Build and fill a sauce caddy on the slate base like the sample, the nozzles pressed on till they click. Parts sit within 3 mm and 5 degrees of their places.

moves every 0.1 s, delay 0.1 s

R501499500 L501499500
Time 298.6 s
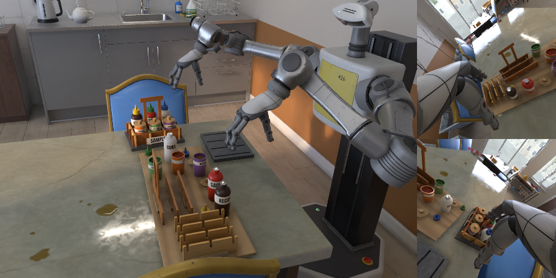C529 R482628612500600500406500467104t509490633i525612635m507613635r489613631e541605696 L532618470500600500594500533104t509510633i525388635m507387635r489387631e620612433

B500502499
B502509497
B504518494
B505527492
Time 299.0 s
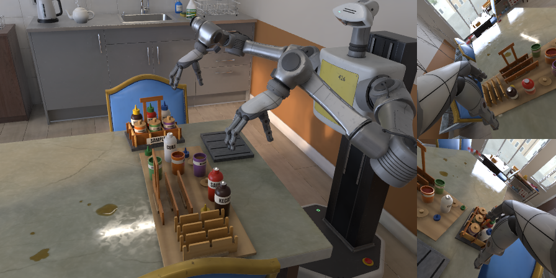C529 R483628611500600499405500468104t509490633i525612635m507613635r489613631e542605693 L532618469500600500595500532104t509510633i525388635m507387635r489387631e619612430

B507535489
B509542487
B510549484
B511556482
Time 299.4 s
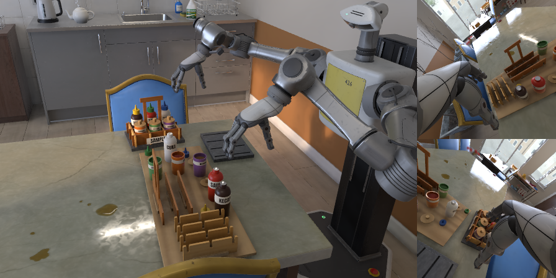C529 R487628597500600500404500472104t509490633i525612635m507613635r489613631e548605680 L529618454500600500596500528104t509510633i525388635m507387635r489387631e616612414

B513561480
B514565479
B514568478
B515571477
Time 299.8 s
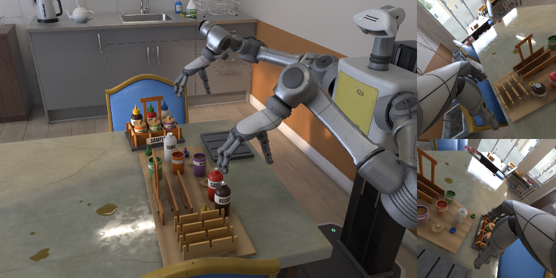C529 R491628580500600500402500478104t509490633i525612635m507613635r489613631e557605659 L525618434500600500597500522104t509510633i525388635m507387635r489387631e609612390

B515572477
B515571477
B514569478
B514566479
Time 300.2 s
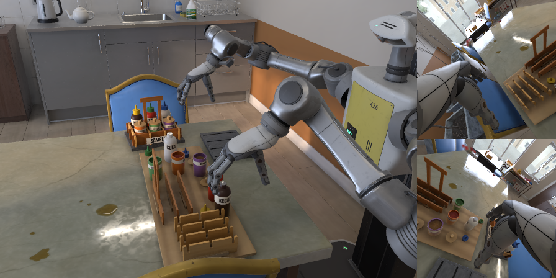C529 R495628560500600500401500484104t509490633i525612635m507613635r489613631e566605635 L519618412500600500599500516104t509510633i525388635m507387635r489387631e599612363

B513563480
B512558481
B511553483
B509546485
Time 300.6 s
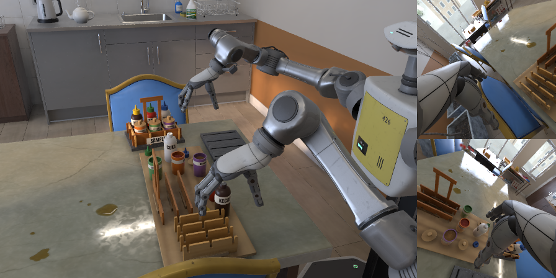C529 R497628545500600500401500490104t509490633i525612635m507613635r489613631e572605615 L513618396500600500599500510104t509510633i525388635m507387635r489387631e590612342

B508538487
B506529490
B504521494
B502513496
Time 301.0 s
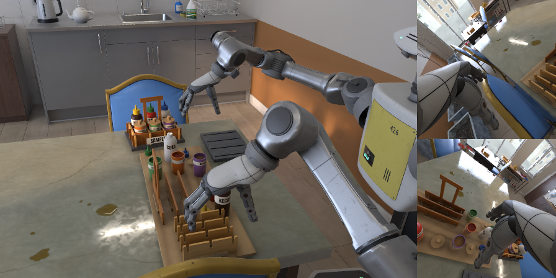C529 R497628538500600500400500492104t509490633i525612635m507613635r489613631e575605604 L509618388500600500600500508104t509510633i525388635m507387635r489387631e585611331

hold
hold
hold
hold
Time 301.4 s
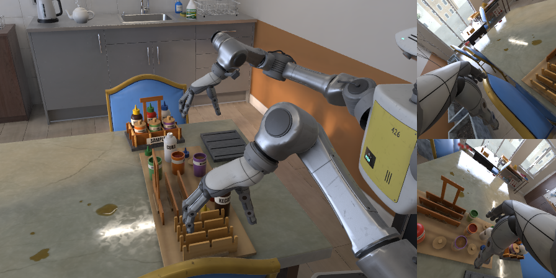C529 R497628537500600500400500493104t509490633i525612635m507613635r489613631e575605603 L509618388500600500600500508104t509510633i525388635m507387635r489387631e584612329

hold
hold
hold
hold
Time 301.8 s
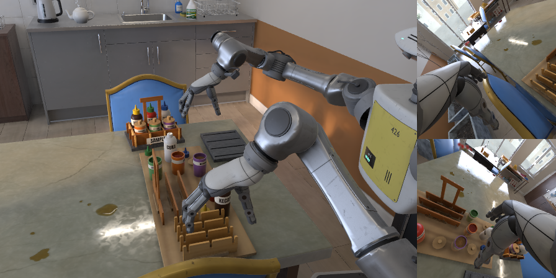C529 R497628537500600500400500492104t509490633i525612635m507613635r489613631e575605603 L509618388500600500600500508104t509510633i525388635m507387635r489387631e584612329

hold
hold
Rr499483501
Rr499454491
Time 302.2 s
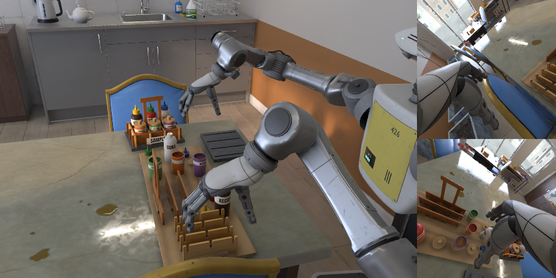C529 R497628537500600500400500492104t509490633i525612635m507613635r488609632e575605603 L509618388500600500600500508104t509510633i525388635m507387635r489387631e584612329

Ri501500500r500434460
Rr501451443
Rr502479453
Rr501498478
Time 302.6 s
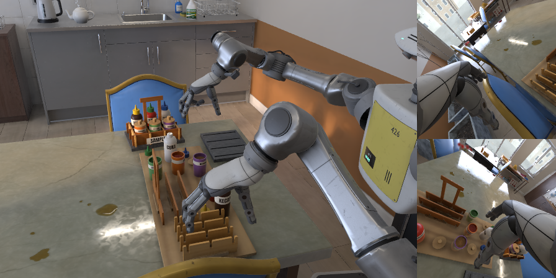C529 R497628537500600500400500493104t509490633i526612635m507613635r489543578e575605603 L509618388500600500600500508104t509510633i525388635m507387635r489387631e584612329

Rr500501493
Rt500503501i500499501m500499500 L502499499
Rt501506501i500495501m500496500r500500499 L514495492500503500500
Rt501509501i500492501m500492500 L529490483500508500500
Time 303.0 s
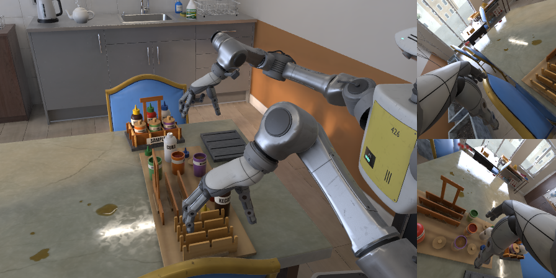C529 R497628537500600500400500492098t509495634i526607637m507610635r489544571e575605603 L512617386500600500600500505104t509510633i525388635m507387635r489387631e586611328

Rt502510500i500491500m500490500 L541485476500512500500
Rt502509499m500489500 L547483472500513500500
Rt501509500m500489500 L549483470500513500500
Rt501509500i500497499m500489500 L549483470501513499500
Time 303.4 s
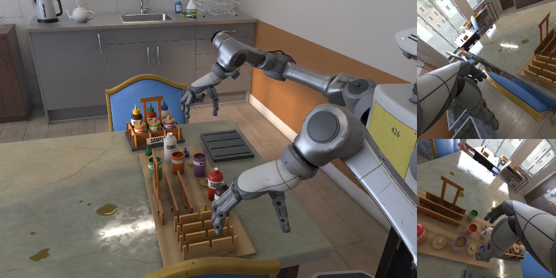C529 R498628537500600500400500492076t511506634i526600636m506596635r489543571e575605603 L531611374499600500599501486104t509510633i525388635m507387635r489387631e608606317

Rt502510500i500494499m500489500 L548483471501514499500e562487486
Rt502510500i500491500m500489500 L548483472500514499500e551496492
Rt502510500i500490500m500489500 L543485475500512499500
Rt502509500i500489500m500489500 L536488479500510499500
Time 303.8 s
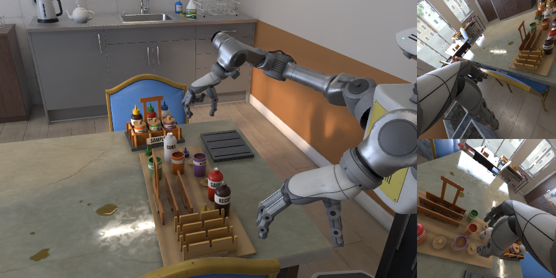C529 R498628537500600500400500493051t513519634i526589636m506582635r489543571e575605603 L548604362499600500595501468104t509510633i525388635m507387635r489387631e630604312

Rt501509500i500489500m500489500 L522492486500506499500
Rt501509500i500489500m500489500
Rt501509500i500489500m500489500
Rt501509500i500489500m500495500 L502499501
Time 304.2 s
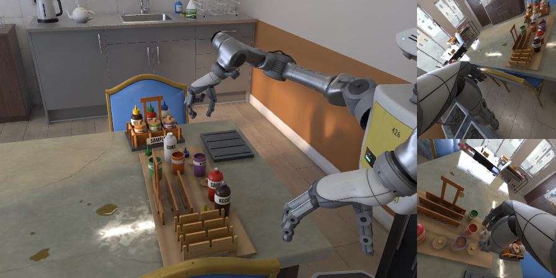C529 R497628537500600500400500493029t515528634i526576636m506570636r489543571e575605603 L552603360500600500594501465104t509510633i525388635m507387635r489387631e632608312

Rt501504500i500494500m500496500
Rt500503500i500494500
Rt500503500i500495500
Rt501508498i499494498m500495498r500500499
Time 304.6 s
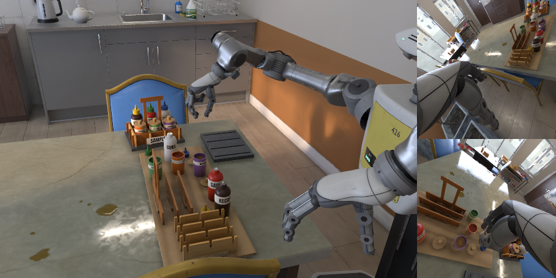C529 R497628537500600500400500492016t516534634i526567636m506566635r489543571e575605603 L552603360500600500594500465104t509510633i525388635m507387635r489387631e633608311

R502499501t500499500i500498500m501500500r500500501
Rt500499500m500501500r500500501 L502498501
hold
Rm500501500
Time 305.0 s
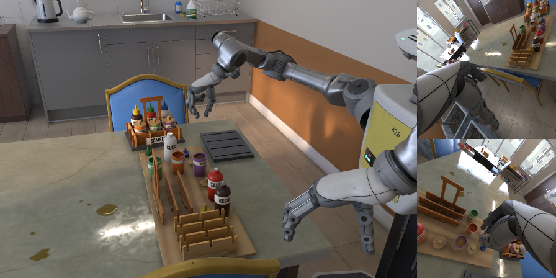C529 R498628537500600500400500493015t516535634i526566636m507566635r489543572e575605603 L552603360500600500594500465104t509510633i525388635m507387635r489387631e633607311

R501499500 L501500500
hold
R501499498499501500500
R502500494497502499500
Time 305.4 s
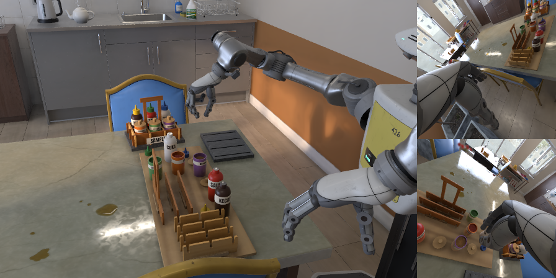C529 R498628537500600499400500493015t516535634i526566636m507566635r489543572e575605603 L552603360500600500594500465104t509510633i525388635m507387635r489387631e633607311

R502501490494503497500e495500496
R502501485491505496500e494498495
R502501480489507495500e491500493
R504501475486509493500e489501491
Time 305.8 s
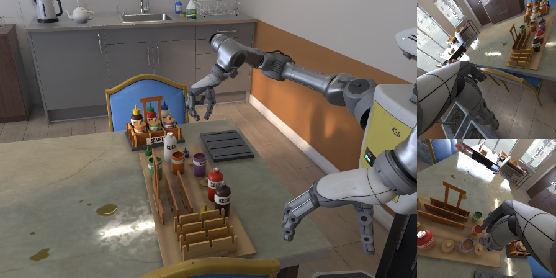C529 R498628530505599488400505500015t516535634i526566636m507566635r489543572e573605602 L552603360500600500594500465104t509510633i525388635m507387635r489387631e633608311

R504501470484511491500
R505501466482513489500
R505500463481515487500
R506499461481517485500
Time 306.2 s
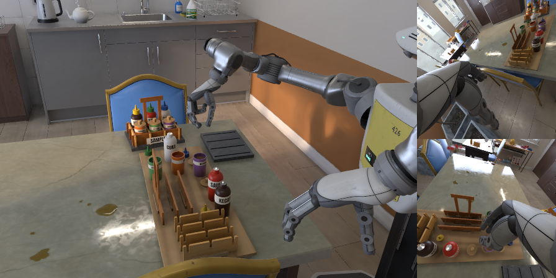C529 R500629513515589458405524517015t516535634i526566636m507566635r489543572e567608596 L552603360500600500594500465104t509510633i525388635m507387635r489387631e633607311

R506498458480518482500e488480487 Le499499499
R507496456480521480500e488473487
R507493457480524477500e486484484
R507495456481525475500e482493478
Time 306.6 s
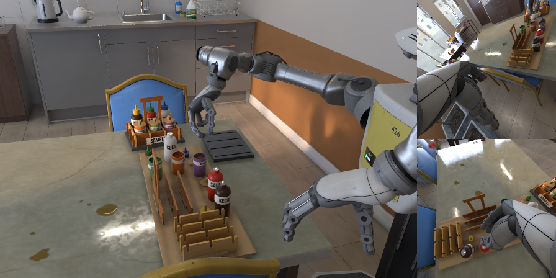C529 R502627495521570432421553531015t516535634i526566636m507566635r489543572e561602590 L553603360500600500594500465104t509510633i525388635m507387635r489387631e633607311

R505495456483527472500e482491477
R505495457485529470500e482489475
R506494458487531468500e483489475
R506495460490532467500e483487472
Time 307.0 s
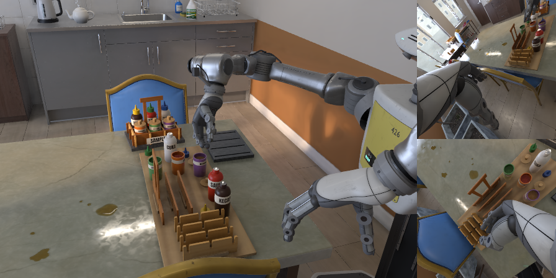C529 R503624473508542409473588538015t516535634i526566636m507566635r489543572e553597581 L552603360500600500594500465104t509510633i525388635m507387635r489387631e633607311

R505497463493534465500e484488472
R505499465495535464500e485487471
R505500467498535464500e487484471
R505502469501536464500e488482469
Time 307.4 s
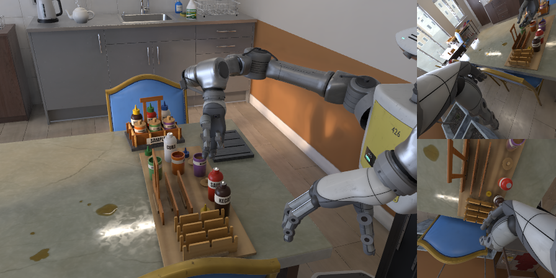C529 R503623458482538409539588528015t516535634i526566636m507566635r489543572e547591570 L552603360500600500594500465104t509510633i525388635m507387635r489387631e633608311

R506502472503537464500e490482470
R506502475504537465500e491484470
R507503477506536465500e493484471
R507503479508536466500e494483470
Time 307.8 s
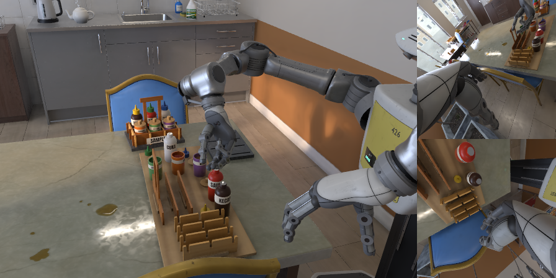C529 R503625449463555425581559503015t516535634i526566636m507566635r489543572e543583557 L552603359500600500594500465104t509510633i525388635m507387635r489387631e633607311

R508501481509536468500e496482471
R508500483509536470500e498482473
R507499484509535472500e499483474
R506498485509533473500e500483474
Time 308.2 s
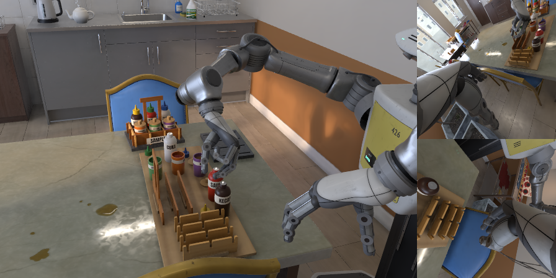C529 R506627442461580454590521461015t516535634i526566636m507566635r489543572e542575546 L552603359500600500594500465104t509510633i525388635m507387635r489387631e633607311

R506497486509531475500
R505496486509530477500
R505495487508528480500
R504494489507526482500e503487482
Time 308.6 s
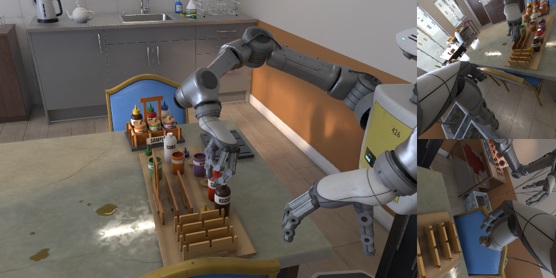C529 R508626435480596481565498424015t516535634i526566636m507566635r489543572e542569537 L552603359500600500594500465104t509510633i525388635m507387635r489387631e633607311

R503493490506524484500e504487483
R501493491505522486500e503490485
R501495492504519488500e502493487
R501495493503515490500e502494489
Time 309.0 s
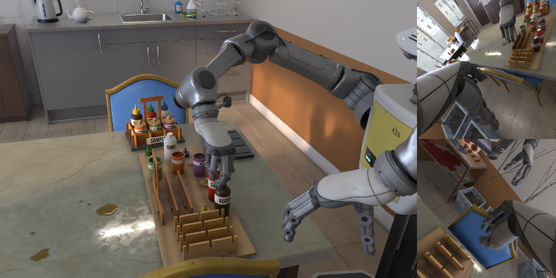C529 R509624432496600491538493408015t516535634i526566636m507566635r489543572e543563531 L552603359500600500594500465104t509510633i525388635m507387635r489387631e633607311

R501496495502512493500
R501496496502509495500
R501497498501506497500
hold
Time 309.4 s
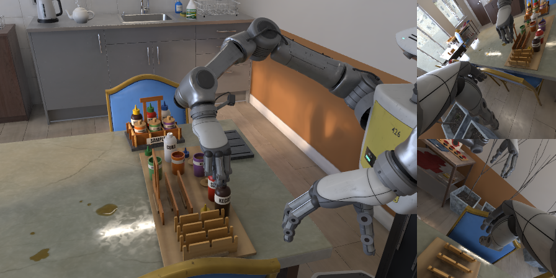C529 R509623430502600493527493404015t516535634i526566636m507566635r489543572e544561528 L552603359500600500594500465104t509510633i525388635m507387635r489387631e633607311

hold
R501499501500500500500
R501499501
R501501501
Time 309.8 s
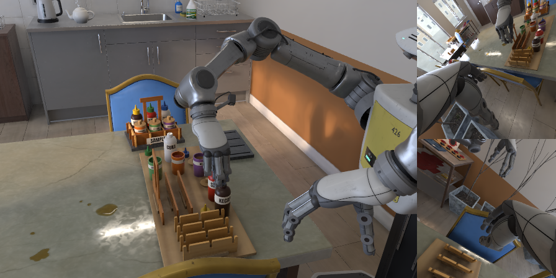C529 R509623430502600493526493404015t516535634i526566636m507566635r489543572e544561528 L552603359500600500594500465104t509510633i525388635m507387635r489387631e633607311

R501503502
R501510502
R501517501
R501527501
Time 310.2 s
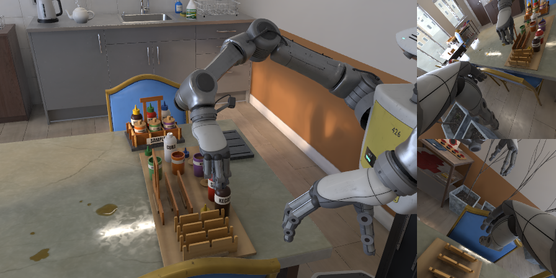C529 R509629430502600493526493404015t516535634i526566636m507566635r489543572e543563528 L552603360500600500594500465104t509510633i525388635m507387635r489387631e633607311

R501534501
R501542502
R501549502
R501553502
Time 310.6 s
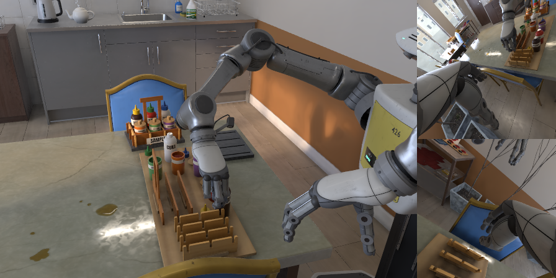C529 R509645430502600494526493404015t516535634i526566636m507566635r489543572e539573529 L552603359500600500594500465104t509510633i525388635m507387635r489387631e633607311

R501553501
R501545501
R502535501
R501525501
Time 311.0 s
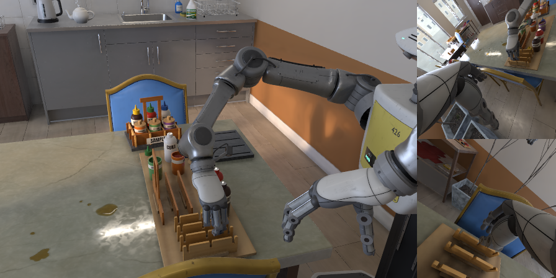C529 R509666430502600494526493404015t516535634i526566636m507566635r489543572e536585528 L552603359500600500594500465104t509510633i525388635m507387635r489387631e633607311

R501518501
R501511501
hold
hold
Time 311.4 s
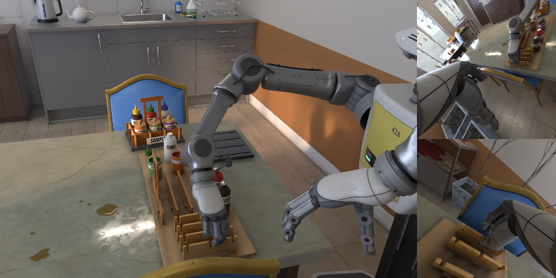C529 R509670430502600493526493404015t516535634i526566636m507566635r489543572e535589527 L552603359500600500594500465104t509510633i525388635m507387635r489387631e633607311

hold
hold
hold
R501499502
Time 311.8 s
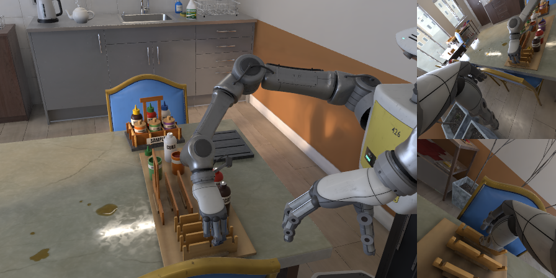C529 R509670430502600493526493404015t516535634i526566636m507566635r489543572e535589527 L552603359500600500594500465104t509510633i525388635m507387635r489387631e633607311

hold
hold
hold
R502502501
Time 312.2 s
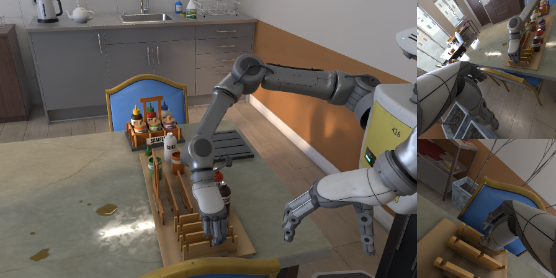C529 R509670430502600493526493404015t516535634i526566636m507566635r489543572e536589528 L552603359500600500594500465104t509510633i525388635m507387635r489387631e633607311

R502505501
R502509501
R501511501
R501511501
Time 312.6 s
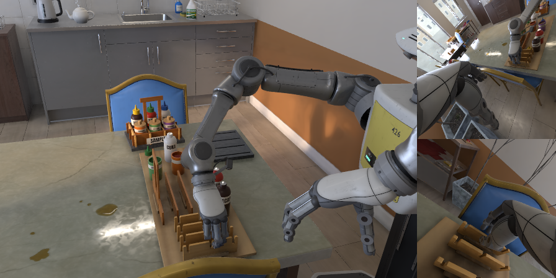C529 R509674430502600493526493404015t516535634i526566636m507566635r489543572e535591527 L552603359500600500594500465104t509510633i525388635m507387635r489387631e633607311

R501508501
hold
hold
R501499501
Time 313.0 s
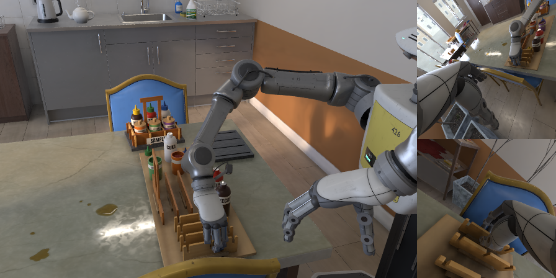C529 R509676430502600493526493404015t516535634i526566636m507566635r489543572e535593527 L552603359500600500594500465104t509510633i525388635m507387635r489387631e633607311

hold
Ri500497499m500499500
Rt501504500i500494499m500495500
hold
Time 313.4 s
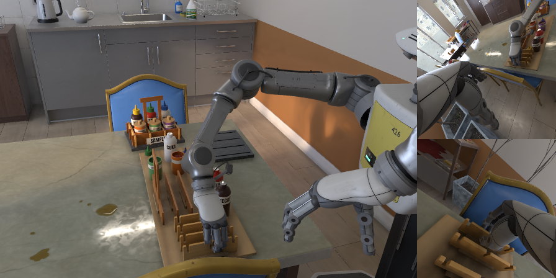C529 R509676430502600493526493404012t516535634i526563635m507564635r489543572e535593527 L552603359500600500594500465104t509510633i525388635m507387635r489387631e633607311

Ri500496500m500495500
Rt500503500i500496500m500495500
Ri500496500m500495500
Rt500499500m500497500
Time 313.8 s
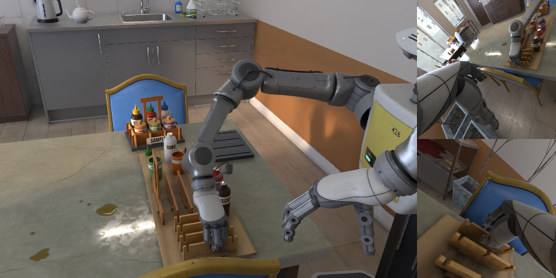C529 R509676430502600493526493404004t516538634i526558635m507558636r489543572e535593527 L552603359500600500594500465104t509510633i525388635m507387635r489387631e633607311

Rt502519492i498492496m499492495r500500498
Rt505539480i495483491m498484489r500500497
Rt508550467i494477486m498478484r500500497
R501498501t507547469i496476486r500500497
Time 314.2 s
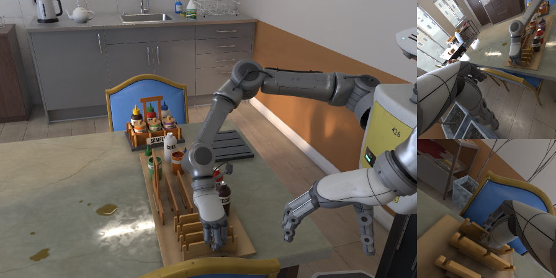C529 R509676430502600493526493404000t517542633i521557634m508557634r489543569e535593527 L552603359500600500594500465104t509510633i525388635m507387635r489387631e633607311

R501494502t507547470i498475486m497477485r500500497
R501489502t506546470r500500497
R501485501t506546470i495475487r500500497
R501484501t506546470i494476487r500501497
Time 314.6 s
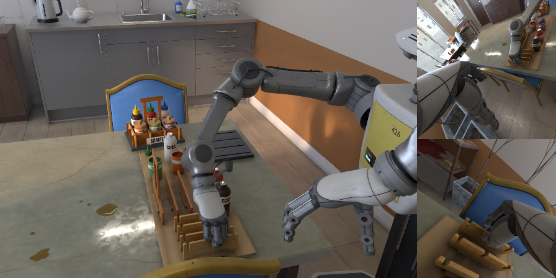C529 R509672430502600493526493404000t517542633i525557635m507557634r489543565e535591528 L552603359500600500594500465104t509510633i525388635m507387635r489387631e633607311

R501489501t506546470r500501497
R501495501t506546470r500501497
Rt506546470
Rt506546470r500501498
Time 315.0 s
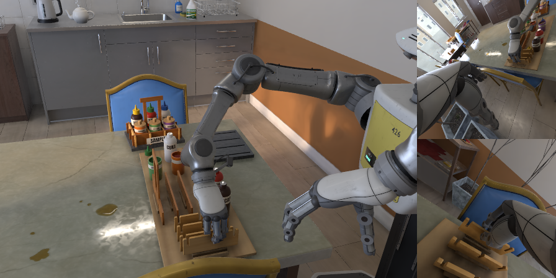C529 R509670431502600493526493404000t517542633i526557635m507557634r489545562e536589528 L552603359500600500594500465104t509510633i525388635m507387635r489387631e633607311

R501498501t506546470
R501492501t506546470r500502499
R501484503t506546470
R502474507t506546470
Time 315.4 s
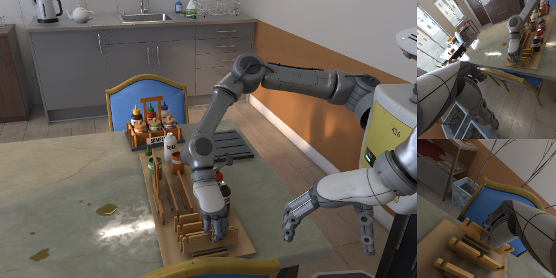C529 R509666431502600493526493404000t517542633i526557635m507557634r489547560e536587528 L552603359500600500594500465104t509510633i525388635m507387635r489387631e633607311

R503467514t506546470
R504463526t506546470
R505464538t506546470
R507468547t506546470
